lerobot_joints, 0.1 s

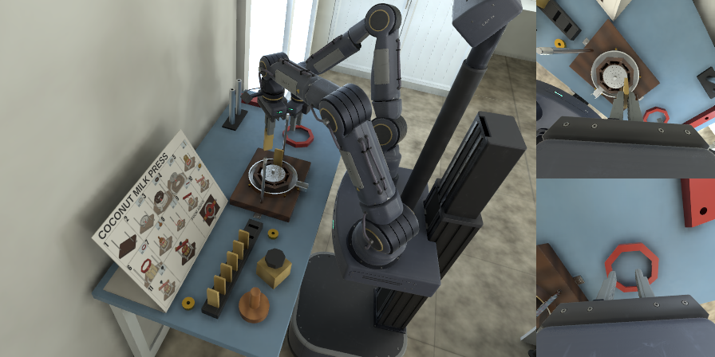R joints 24 17 2 115 -29 44 21, 368 -357 69, 0 0 -100, -39 -92 0, 34. L joints -42 45 3 71 -17 80 85, 434 -103 227, 0 1 -100, 57 -82 -1, 7. Torso joints 476. Base. Camera 303 865 1005, 9 -69 -72, -98 -19 7
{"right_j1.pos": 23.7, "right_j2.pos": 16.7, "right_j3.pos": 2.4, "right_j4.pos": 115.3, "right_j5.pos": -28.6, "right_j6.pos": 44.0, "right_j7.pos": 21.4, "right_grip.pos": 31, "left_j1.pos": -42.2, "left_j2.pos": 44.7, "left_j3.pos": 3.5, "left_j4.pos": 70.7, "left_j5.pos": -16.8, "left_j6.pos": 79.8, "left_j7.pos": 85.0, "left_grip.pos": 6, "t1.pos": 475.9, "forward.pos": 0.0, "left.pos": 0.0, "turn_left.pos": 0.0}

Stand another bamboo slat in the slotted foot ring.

{"right_j1.pos": 23.7, "right_j2.pos": 16.7, "right_j3.pos": 2.4, "right_j4.pos": 115.3, "right_j5.pos": -28.5, "right_j6.pos": 44.0, "right_j7.pos": 21.4, "right_grip.pos": 31, "left_j1.pos": -43.2, "left_j2.pos": 47.1, "left_j3.pos": 2.6, "left_j4.pos": 71.9, "left_j5.pos": -16.8, "left_j6.pos": 76.0, "left_j7.pos": 88.7, "left_grip.pos": 0, "t1.pos": 475.8, "forward.pos": 0.0, "left.pos": -0.2, "turn_left.pos": 0.0}
